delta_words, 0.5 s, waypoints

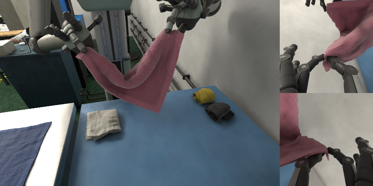R -136 135 339, 45 -2 -89, -43 -88 -20, 0, tips 0 -10 146, 23 78 145, 0 7 148, -23 78 145. L 74 103 376, -56 24 -79, 14 97 20, 1, tips 0 9 145, 23 -78 145, 0 -9 148, -23 -77 145. Base. Camera 1378, -1 62 78, 100 2 0

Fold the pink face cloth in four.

R right 1 up 19 away 3 tipnear 3 ccw 2 tipleft 18t500527484i500500500m500462474r500500500 L down 31 near 1 ccw 5 close 1t500475486i500499500m500540474r500499500 B500500500
